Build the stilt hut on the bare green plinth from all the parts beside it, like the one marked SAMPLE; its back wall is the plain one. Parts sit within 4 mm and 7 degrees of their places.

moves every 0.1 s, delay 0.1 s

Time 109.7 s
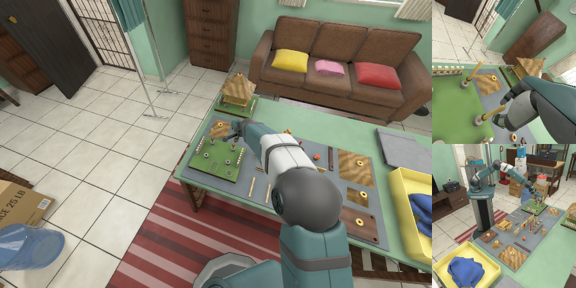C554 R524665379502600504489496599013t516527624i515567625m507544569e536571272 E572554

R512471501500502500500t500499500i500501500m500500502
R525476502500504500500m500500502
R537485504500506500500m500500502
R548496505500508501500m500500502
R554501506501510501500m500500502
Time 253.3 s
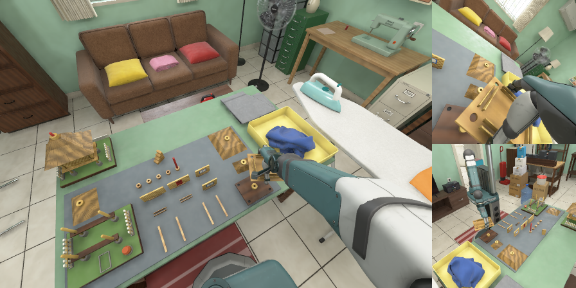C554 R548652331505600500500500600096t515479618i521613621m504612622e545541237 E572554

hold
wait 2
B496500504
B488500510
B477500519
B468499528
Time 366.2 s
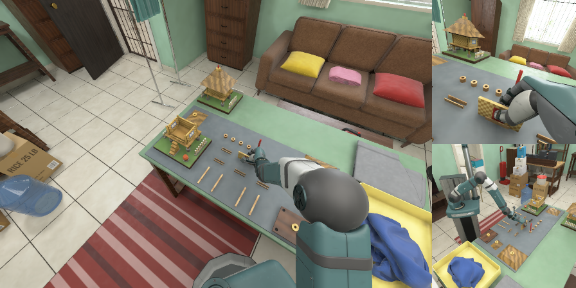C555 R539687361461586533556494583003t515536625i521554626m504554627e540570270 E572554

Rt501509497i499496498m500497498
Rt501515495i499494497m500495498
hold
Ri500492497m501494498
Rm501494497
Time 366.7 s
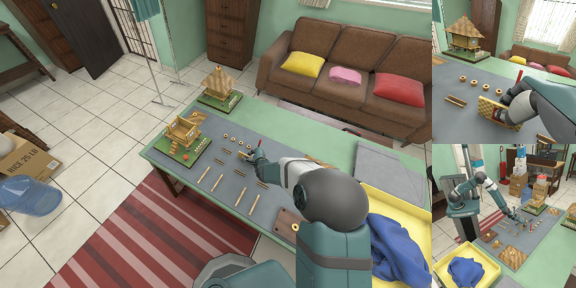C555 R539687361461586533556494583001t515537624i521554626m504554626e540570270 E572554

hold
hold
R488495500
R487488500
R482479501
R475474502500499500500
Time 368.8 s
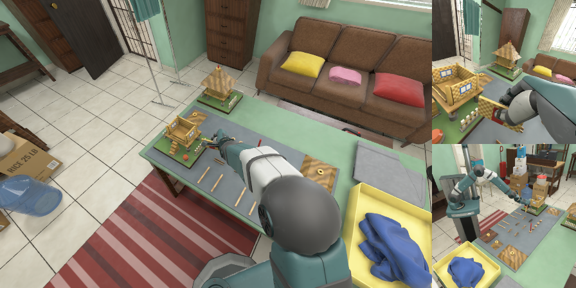C555 R494663367454586522532494594001t515537624i522553626m504553626e522563263 E572554

hold
B494500496
B484500490
B472500483
B462501476
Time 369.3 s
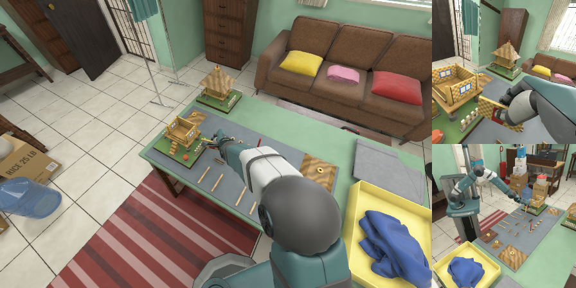C555 R493663367453586522532494594001t515537624i522553626m504553626e522563263 E571554

R487501497 B452501469
R488501497500501499500t502513496 B444502464
R489501498 B436502464
B430502461
B429502456
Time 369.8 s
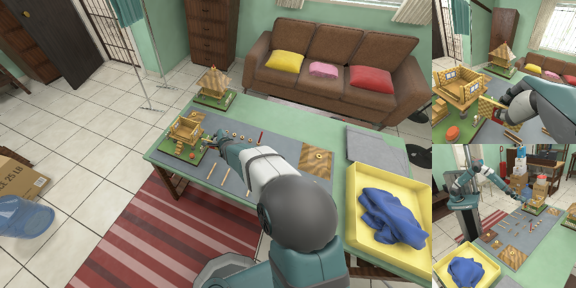C554 R496663370454586523533493594001t516537624i522553626m504553626e529565270 E572554

B430503453
B432503453
B435503455
B440503461
B447502468
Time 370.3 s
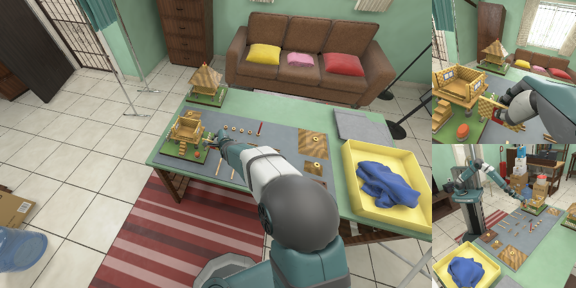C554 R496664369454586522533493594001t516537624i522553626m504553626e530564267 E571554

B456502474
B467501480
B478501487
R499501500 B489501495
hold
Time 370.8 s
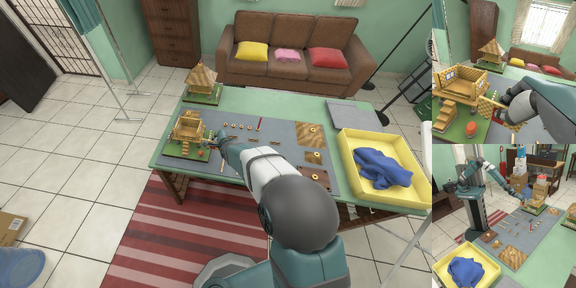C554 R497664368455586522533493594001t516537624i522553626m504553626e529564266 E572554

hold
hold
hold
R497497501 B500500500
R493493504500499500500
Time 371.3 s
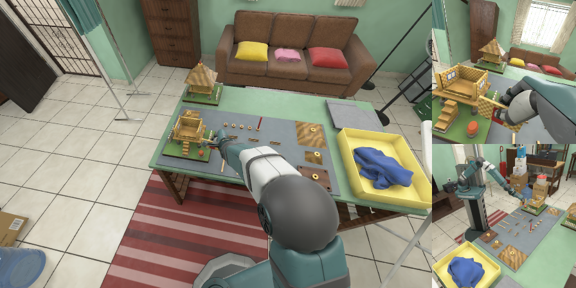C554 R496664368454586522533493594001t516537624i522553626m504553626e528564265 E572554

R485486509500498500500
R478480512500497500500
R471473516500496500500
R467470518500495500500
R462471521500495500500
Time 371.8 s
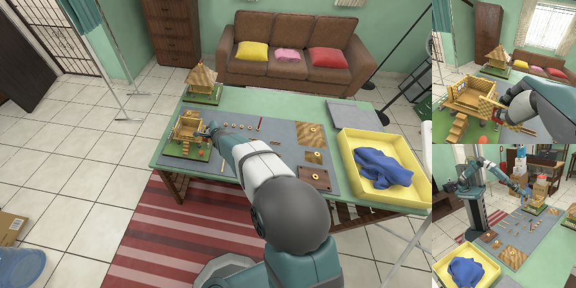C554 R486654374453586520528493596001t516537624i522553626m504553626e525564265 E572554

R461476522499495500500
R460484522499495500500
R463492521500496500500
R470500516501497500500
R480506511501498500500
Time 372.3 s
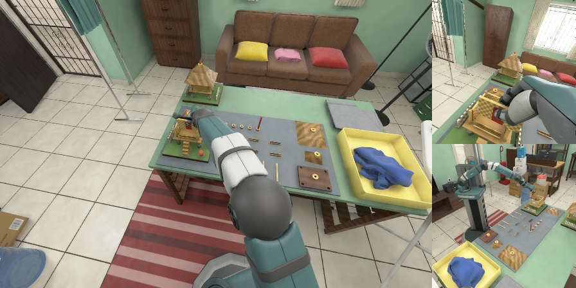C554 R467644385453587515520495598001t516537624i522553626m504553626e518574269 E572554

R489509505
R496510502
R499508500
hold
R500502499500500500500
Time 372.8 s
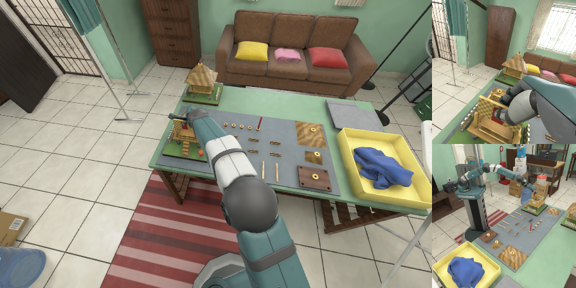C554 R462648387452587514519494598001t516537624i522553626m504553626e515580272 E572554

hold
R501501500
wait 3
R500505500t501513495i498491496m500495498
R500509500501500500500
R500517500
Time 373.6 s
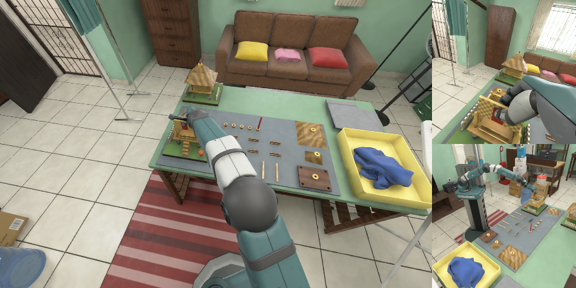C554 R463649387452587514519494598001t516537624i521553625m504553626e515581273 E572554

R500523499
R500526499
R500525500
R501520500
R501512500
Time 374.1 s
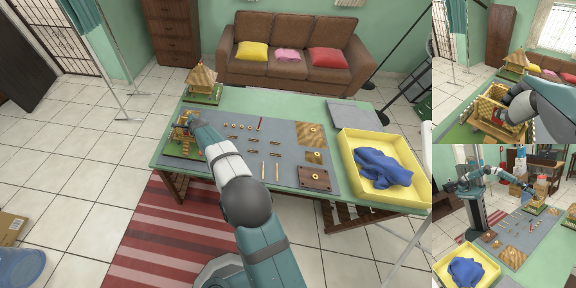C554 R463661387452587515519494598001t515537624i520554625m504553626e514585274 E572554

R500506499
R500504499
R500502500
hold
Rt500513496i500492497
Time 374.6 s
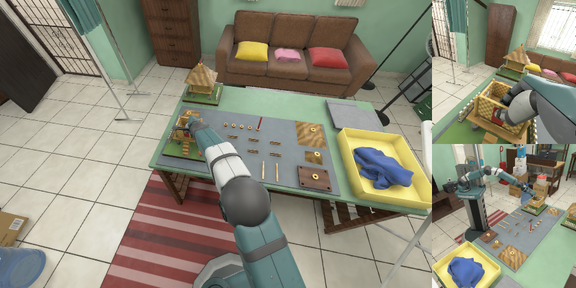C554 R463663387452587515519493598001t515537624i520554625m504553626e514587275 E572554

hold
hold
R500500500501499499500
R499499499502498499500
R499499499502498499500
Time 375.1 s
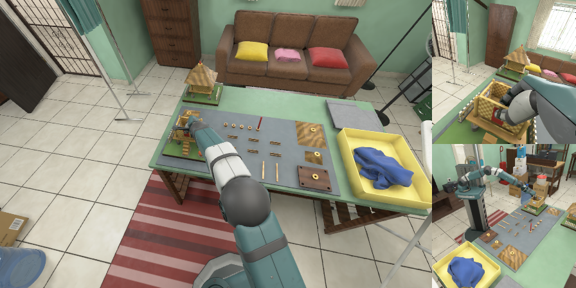C554 R463663387453587515518492598001t515537624i521554625m504553626e514587275 E572554

R499499499502498499500
hold
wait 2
R501502500
hold
R501503500499500500500
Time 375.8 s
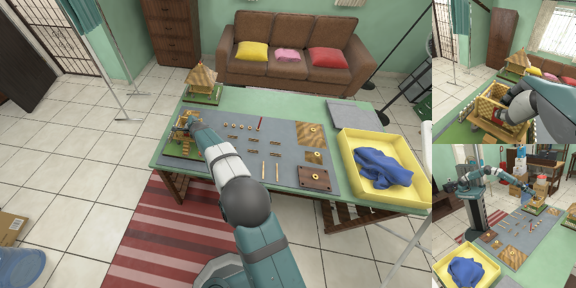C554 R462662387454587516516490598001t515537624i521554625m504553626e514586275 E572554

R500504500
R500506500499500500500
R500506500
R500506500
R500506500
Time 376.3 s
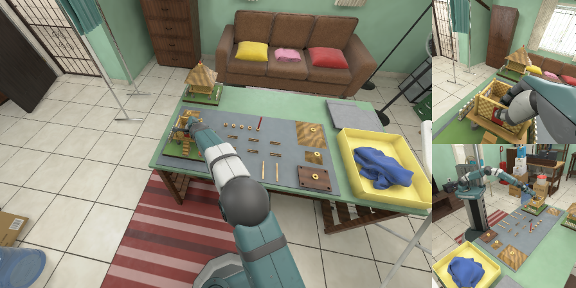C554 R462664387454587515516491598001t515537624i521554625m504553626e514588275 E572554

R500506500
R500505500
R501504500
hold
hold
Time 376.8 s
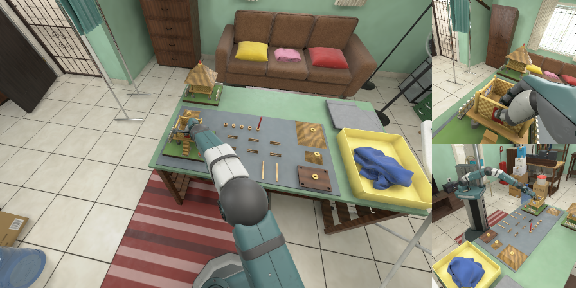C554 R462667387454587515516491598001t515537624i521554625m504553626e514589276 E572554

R500501499
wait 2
R500501500t500507498i500496498m500498499
Rt501500500i500499500m500499500
Rt500498500i500502500m500502500
Rt500496500i500504500m500504500
Rt500491500i500511500m500509499
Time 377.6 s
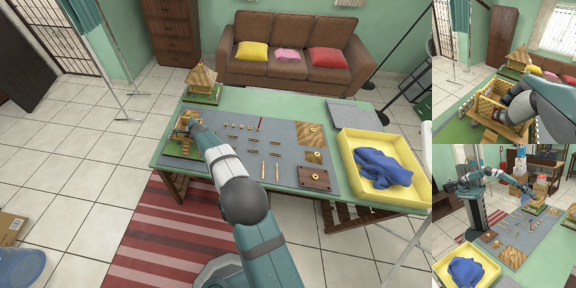C554 R463667387454587515516491598005t515535624i521555626m504555626e514589276 E572554

Ri500509500m500510500
Rt500496500
Ri500501500m501503500
Rt500501500
hold
R500500500
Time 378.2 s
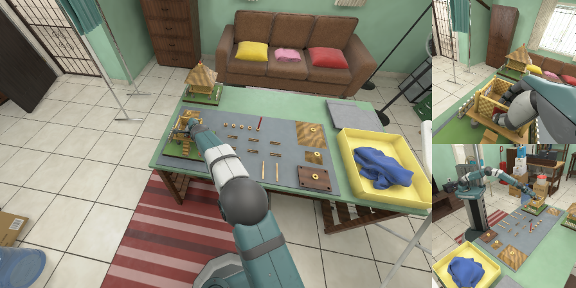C554 R463667387454587515516491598021t515529624i521564626m504565625e514589276 E572554

R500498500
R500496500
R500495500
hold
R500499500
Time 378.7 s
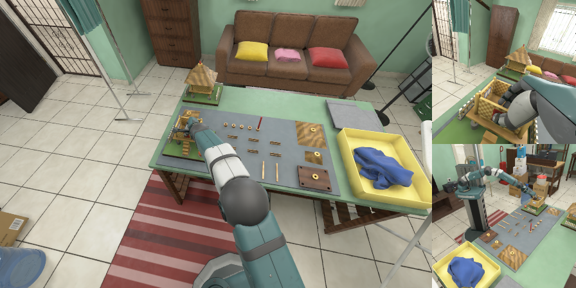C554 R462665387454587515516491598021t515529624i521564626m504565625e514588275 E572554

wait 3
Rt500499500i500502500
Rt499491501i501512502m500506501
Rt499476502i502525502m500520502
Rt500469500i502535499m501530502
Rt501469497m502532499
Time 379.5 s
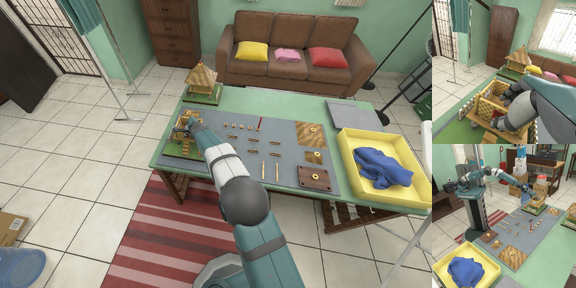C554 R462665387454587515516491598063t514508626i523589628m505583628e514588275 E572554

Rt501480497i501516497m502523498
Rt500489498i501507498
Rm500505499
hold
R502498499t500511501i500488501m500489499
R506494498t500516501i500488501
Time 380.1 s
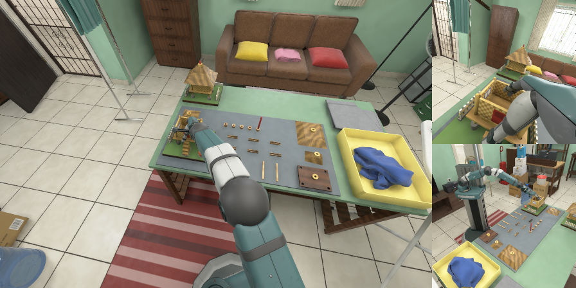C554 R462665387454587515516491598096t515488623i524605624m506606626e514588275 E572554

R512486496500501499500t500515501i500488500m500489500
R518476494499501498500t500512500i500489500m500488500
R525474491499501497500t500513500i500488500m500488500
R532480489500501496500t500512500i500488500m500488500
R540491487499502496500t500504500i500496500m500494500
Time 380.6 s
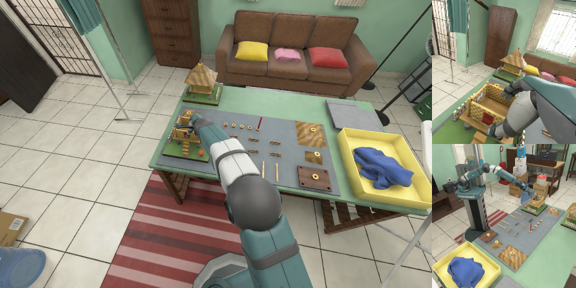C554 R470656385456588516517491598062t515509624i524585626m506587625e517579272 E572554

R547500486499502495500t500503500i500495500m500495500
R552507484499502495500t500499500i500499500m500499500
R553510483499503494500t500504500i500496500m500498500
R553511484498503495500t500501500i500499500
R553512484498503495500t500506499i500496499m500496499
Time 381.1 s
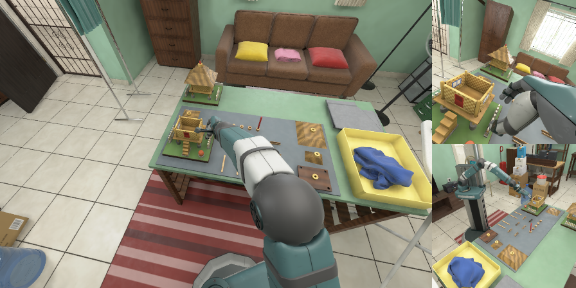C554 R493656378464592517520490597049t515515625i524578626m506580625e527567267 E572554

R554512484498503495500t500502500i500499500m500499500
R554511484498503495500t500499500i500501500m500499500
R554512484498504495500
R554512484498504495500i500501500
R554512483498504495500
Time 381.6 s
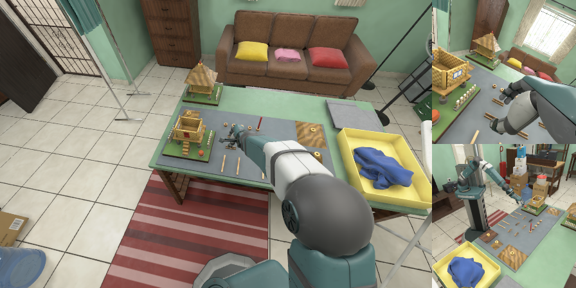C554 R521661369473595516526491596045t515517624i524577625m506577625e537561264 E572554

R554511484498504495500
R554511484497504495500
R554512484497505495500
R554512484497505496500
R555511483497505496500
